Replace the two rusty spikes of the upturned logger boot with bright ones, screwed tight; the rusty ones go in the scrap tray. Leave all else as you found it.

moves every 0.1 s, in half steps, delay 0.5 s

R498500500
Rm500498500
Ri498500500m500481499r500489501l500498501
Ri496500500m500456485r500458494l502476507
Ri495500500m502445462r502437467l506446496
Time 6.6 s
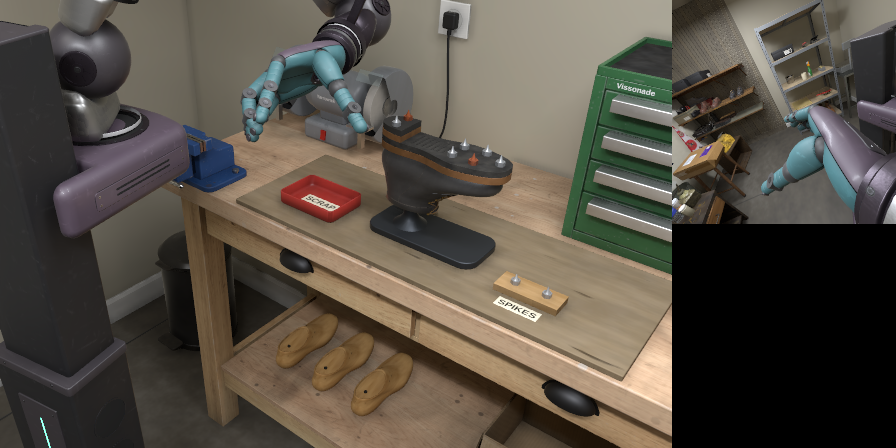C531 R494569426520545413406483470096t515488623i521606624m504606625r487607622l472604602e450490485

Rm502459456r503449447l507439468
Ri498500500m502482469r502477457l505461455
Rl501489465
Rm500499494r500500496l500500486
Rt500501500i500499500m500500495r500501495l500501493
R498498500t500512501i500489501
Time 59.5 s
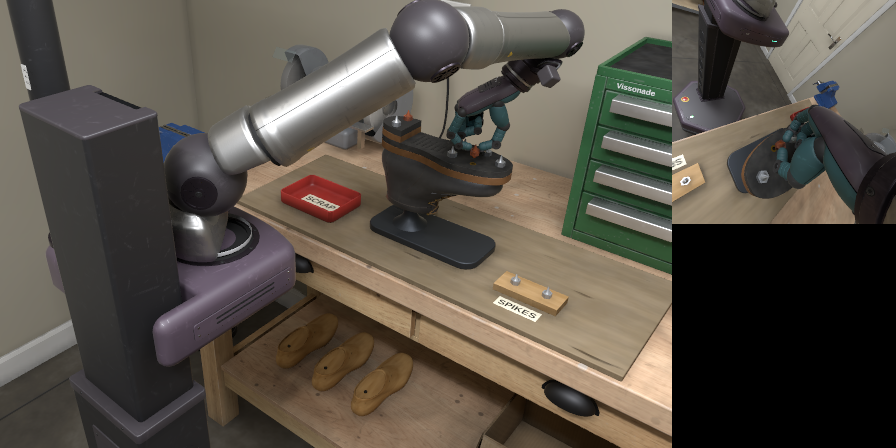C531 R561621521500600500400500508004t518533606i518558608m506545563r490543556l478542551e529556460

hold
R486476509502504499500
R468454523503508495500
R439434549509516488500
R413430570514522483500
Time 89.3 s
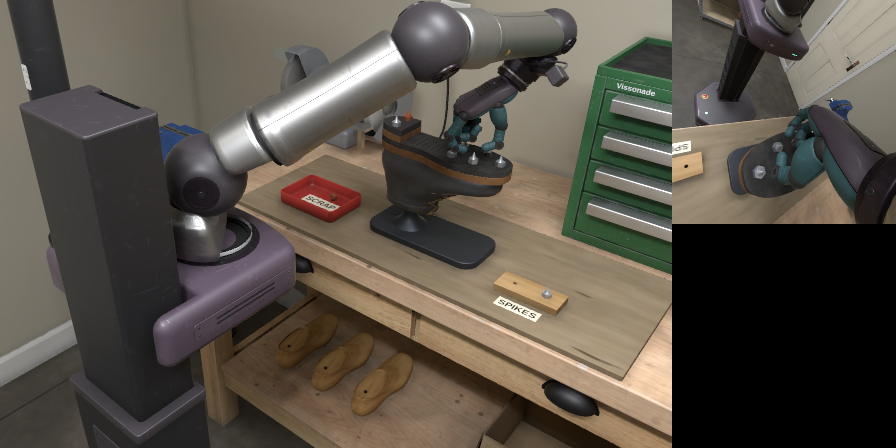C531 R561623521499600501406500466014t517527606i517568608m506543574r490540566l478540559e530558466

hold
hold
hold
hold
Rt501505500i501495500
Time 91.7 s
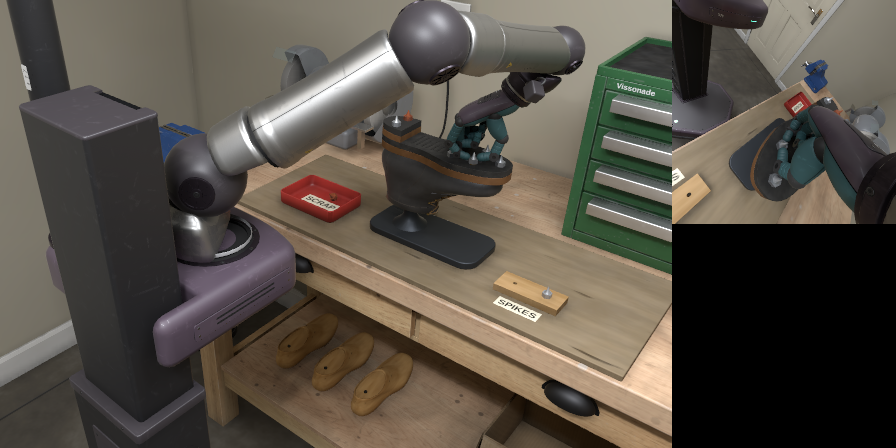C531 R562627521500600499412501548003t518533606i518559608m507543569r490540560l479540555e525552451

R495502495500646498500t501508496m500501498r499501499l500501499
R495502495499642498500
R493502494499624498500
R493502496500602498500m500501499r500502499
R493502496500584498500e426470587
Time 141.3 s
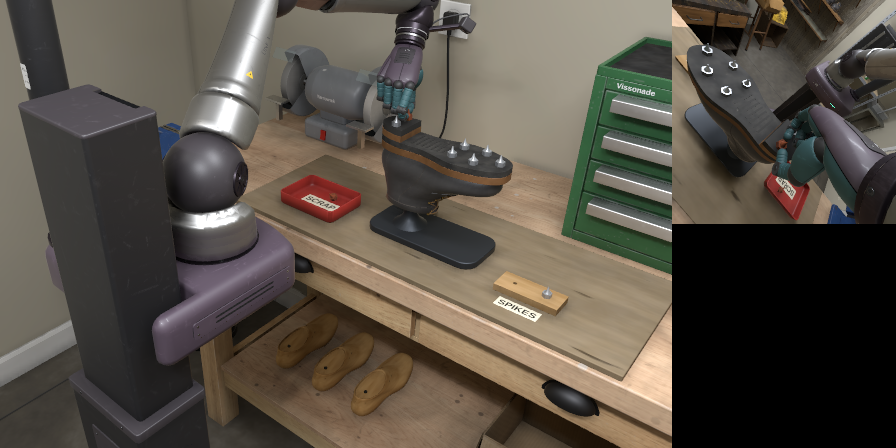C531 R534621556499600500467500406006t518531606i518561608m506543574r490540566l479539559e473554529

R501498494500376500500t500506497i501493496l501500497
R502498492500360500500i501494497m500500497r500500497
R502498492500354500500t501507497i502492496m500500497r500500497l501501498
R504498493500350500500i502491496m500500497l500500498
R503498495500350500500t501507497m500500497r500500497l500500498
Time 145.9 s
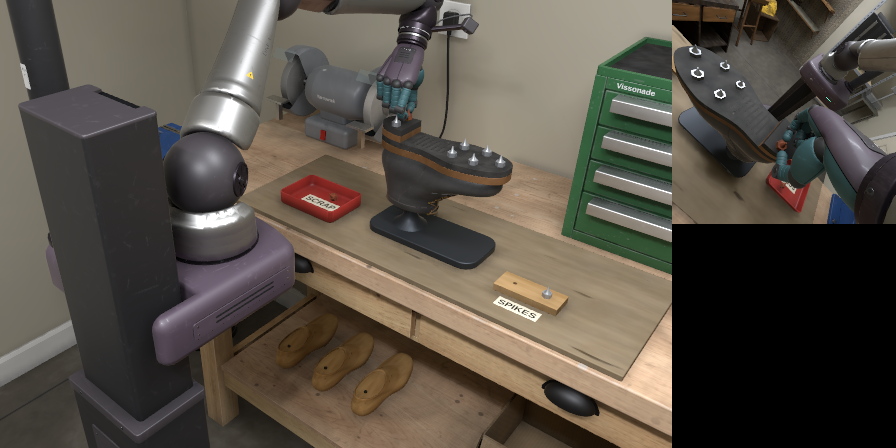C531 R534620556500600500459500409008t517528606i518558608m506544574r490540566l478539560e474555529

R503498495500364500500m500500497
R503498495500364500500m500500497r500500497l500500498
R503500495500364500500i502490495m500500497r499500497l500500498
R503500497500364500500
R503500497500364500500t502506497m500500497r500501498l500501498
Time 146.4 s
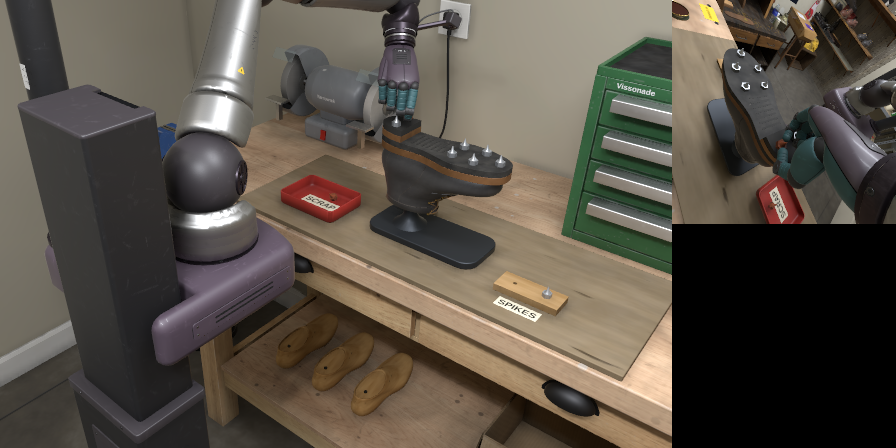C531 R534621556500600501515501401004t518533606i518559608m506544571r491540562l479539556e461546524

R502500499500364500500
R502500499500370498500
R500500500500404498500m500501498r499501499l500501499
hold
hold
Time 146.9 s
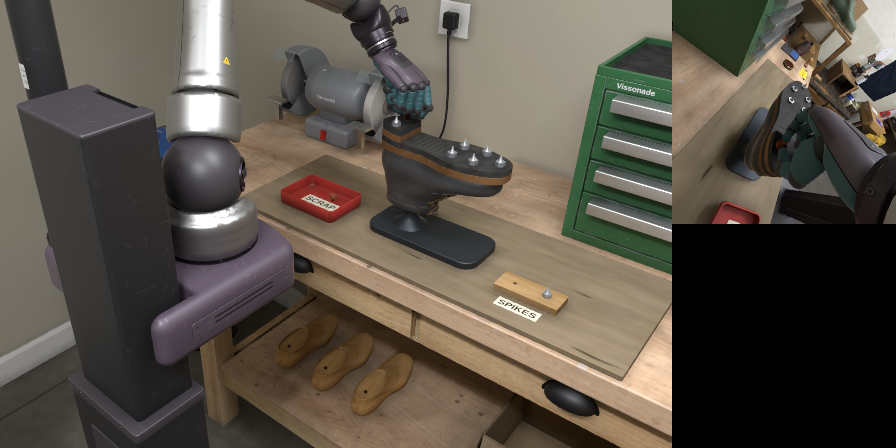C531 R535621555499600500587501451003t517533606i518559608m507544566r490540558l479539553e454530506

Rr500501499l500501499
hold
hold
R498500500t501504498i501492496r500501500
R498498500500508500500t500501499i500497499
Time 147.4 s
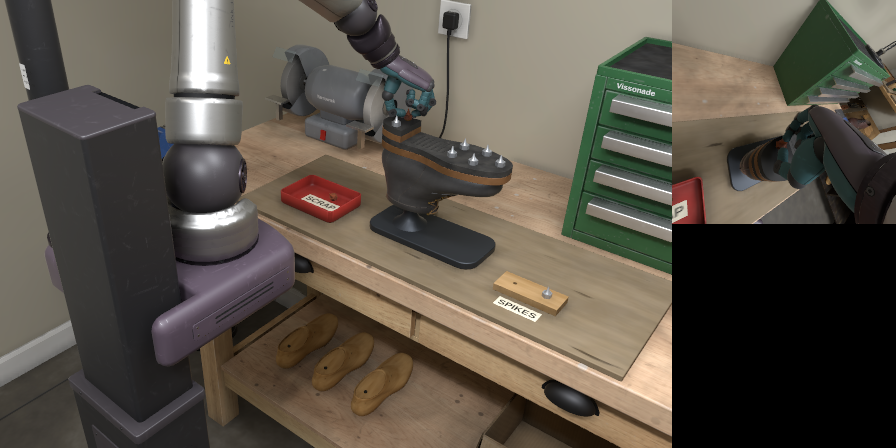C531 R535620555500600500598500518004t517533606i518559608m507545563r490541557l478541551e457522492

R496498499500548500500t500499500i500501500r500499500
R496498499500594500500t500496500i500503500r500499500
R494500499500632500500t500494501i500505500
R494498499500650498500t500494501i499509499m500499505r500499504l500499501
R494498499499654498500i499507499m500498507l501498505
R494498499499656498500i499503499m500499509r500499507l500498504
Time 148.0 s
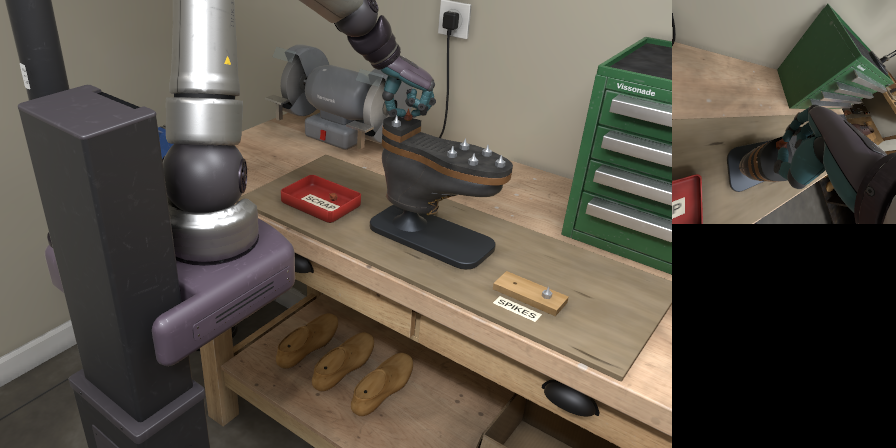C531 R535620555500600500599500515004t517533606i518559609m507545563r490542556l478542551e457523493

R494498499498658500500l500500505
R496498501500658500500i500499500m500501504r500500504l500499504
R496500501500658500500r500500502l501499504
R498500501500648502500r500500502
R498498500498610501500
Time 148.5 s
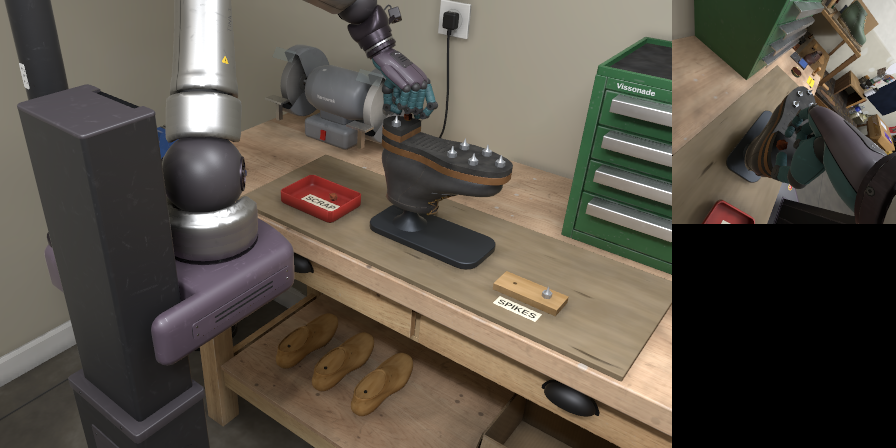C531 R534620555500600500563500422015t517526607i517568608m507543571r490540562l478540555e454536515

Rm500500501
hold
R499498498
hold
hold
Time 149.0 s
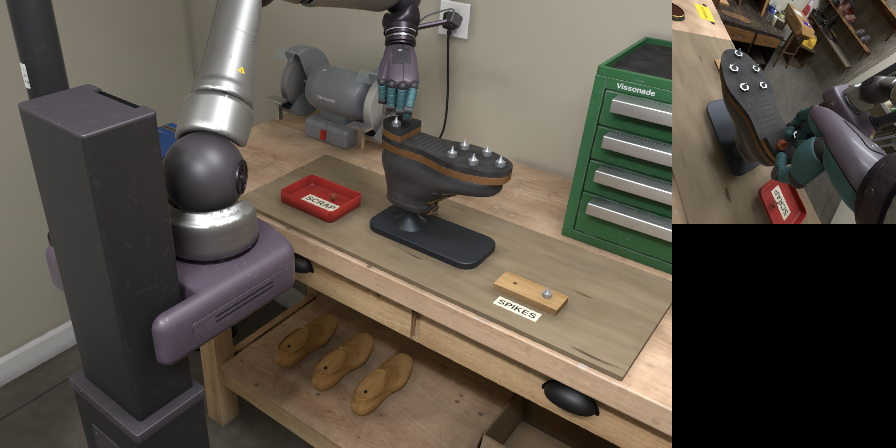C531 R534621556501600501479501402015t517526607i517568608m507544574r490540566l479539559e470552529

R501502496t501505499i501495500
hold
Rt500504500i500495500
Ri500495500
Rt500501500i500495500
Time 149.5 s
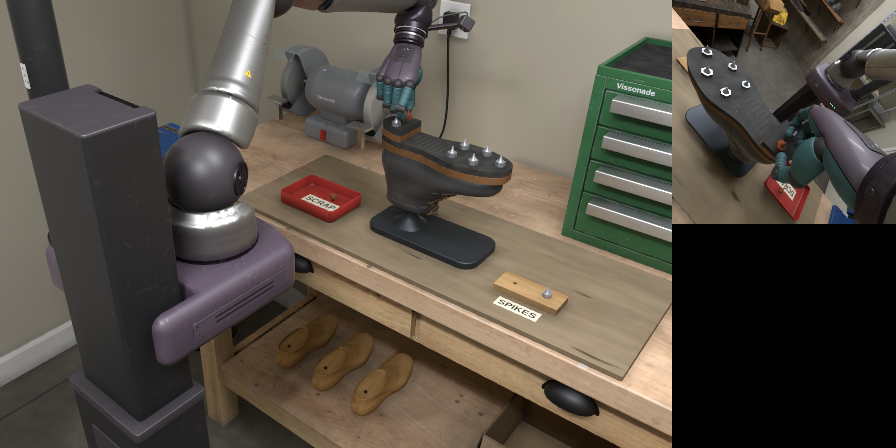C531 R534620556500600500468500405015t517526607i517568608m507544574r490540566l479539559e472554529

Rt500502500i501495500
Rt500498500i501495500
R501500496502494500500t500500499i500499499
R501500496502454500500t501504498i501496497m500500498r500500498l500501499
R501500496502410500500t501508497i501494496m500500497r500500497l501500497
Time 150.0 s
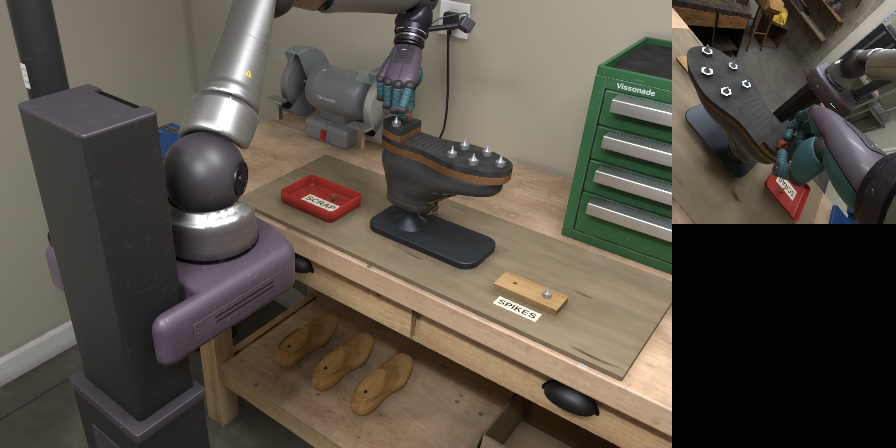C531 R534621556500600500468500405006t517531606i518560608m507544574r490540566l479539559e472554529

R499498494500372500500t501505498i501495497m500500497l501500497
R502498492500354500500t500505498i501493497m500500497r500500497l501500497
R502498492498346500500i501492496m500500497r500500497
R503498495498342500500t500506497m500500497l500500498
R503498495498342500500m500500497r500500497l500500498
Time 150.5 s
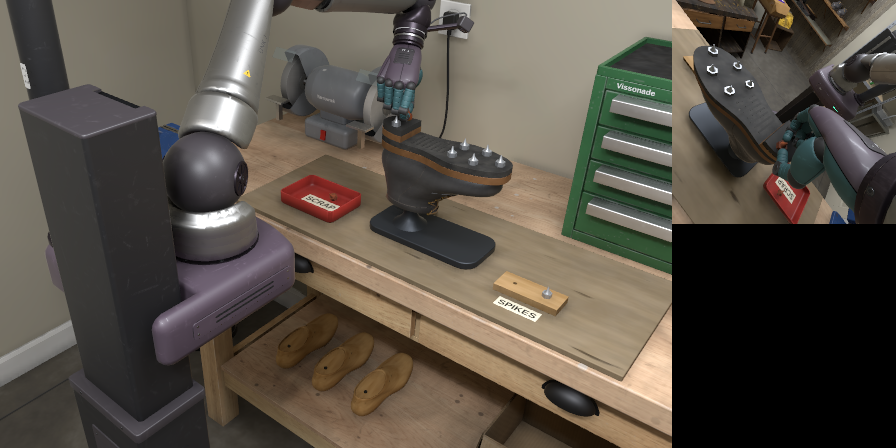C531 R534621556500600501485501401004t518532606i519559608m507544573r490540564l479539558e469552528

R503500497498342500500m500500497l500500498e485410373
R503500497500344500500m500500497r500501497l500501498
R502500499500352500500
R500500498500390498500m500500497l500501499
Rr499501499l500501499
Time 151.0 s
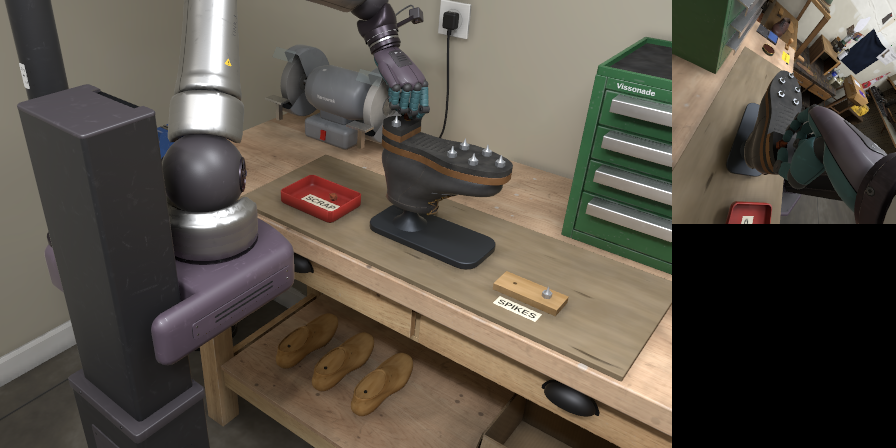C531 R535621555499600500575501434004t517533606i518559608m507544568r490540560l479539554e453535514

hold
hold
R499500498502498500500m500501499r500501499l500501499
hold
hold
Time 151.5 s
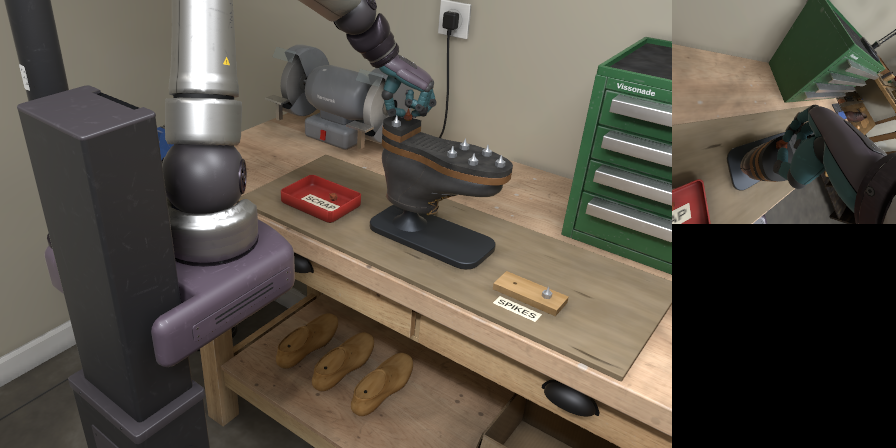C531 R535620555500600499599500515003t517533606i518559608m507544564r490541557l479541552e457523493

hold
R499498498t501504498i502493497r500501500
R499498498500510502500t500501499i500498499
R497498497500548502500t500499500i500501500r500499500
R496498499500594500500t500496500i499503499r500499500
